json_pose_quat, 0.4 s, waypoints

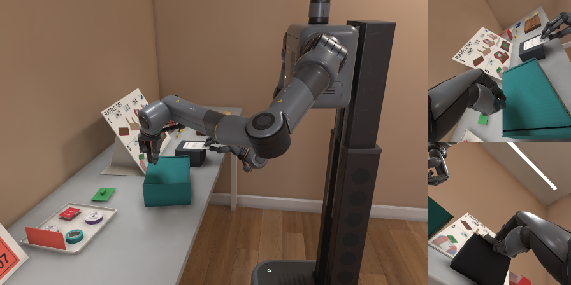R 422 -181 79, 97 -13 -21, 21 -3 98, 0, tips 17 39 124, 24 54 126, 6 54 125, -13 40 67. L 585 126 153, 3 -8 -100, -45 89 -8, 0, tips 17 -40 123, 24 -52 125, 6 -50 124, -13 -41 61. Base. Camera 327 1170 622, 5 -93 -36, -100 -5 -2
{"right": {"position": [0.422, -0.181, 0.079], "rotation": [0.473, 0.587, 0.512, 0.412], "gripper": 0.000, "thumb": [0.017, 0.039, 0.124], "index": [0.024, 0.054, 0.126], "middle": [0.006, 0.054, 0.125], "ring": [-0.013, 0.040, 0.067]}, "left": {"position": [0.585, 0.126, 0.153], "rotation": [0.004, -0.231, 0.972, -0.041], "gripper": 0.000, "thumb": [0.017, -0.040, 0.123], "index": [0.024, -0.052, 0.125], "middle": [0.006, -0.050, 0.124], "ring": [-0.013, -0.041, 0.061]}, "base": [0.000, 0.000, 0.000]}

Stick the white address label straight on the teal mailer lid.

{"right": {"position": [0.425, -0.182, 0.097], "thumb": [0.018, 0.050, 0.120], "index": [0.023, 0.044, 0.122], "middle": [0.006, 0.048, 0.122], "ring": [-0.013, 0.040, 0.061]}, "left": {"position": [0.585, 0.125, 0.152], "thumb": [0.018, -0.043, 0.123], "index": [0.024, -0.049, 0.124], "middle": [0.006, -0.049, 0.124]}}
